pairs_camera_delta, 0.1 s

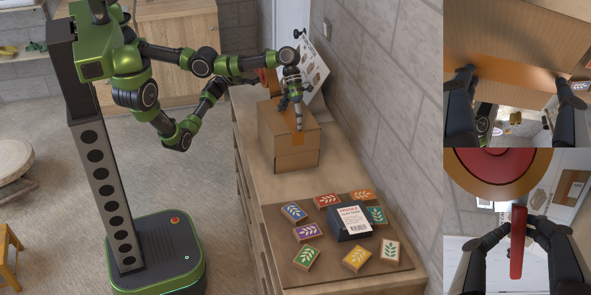R 181 -346 2035, 99 -9 9, 5 91 41, 16, tips 0 -16 144, 12 19 147, -12 16 146. L 269 -118 1724, -2 80 59, 33 57 -75, 126, tips 0 76 145, 12 -75 146, -12 -74 147. Base. Camera 1193, -8 -79 -61

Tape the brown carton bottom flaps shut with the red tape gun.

R: position x=+1 y=+5 z=+4 rotation rx=-2.4 ry=+0.4 rz=-0.3 grip=-15 thumb thumb_x=+0 thumb_y=+19 thumb_z=-9 index index_x=+0 index_y=-20 index_z=-8 middle middle_x=+0 middle_y=-17 middle_z=-7 | L: position x=+0 y=+5 z=+4 rotation rx=+0.3 ry=-0.2 rz=+0.2 thumb thumb_x=+0 thumb_y=+0 thumb_z=+0 index index_x=+0 index_y=+2 index_z=+0 middle middle_x=+0 middle_y=+0 middle_z=+0 | base forward=+0 left=+0 turn_left=+0.0
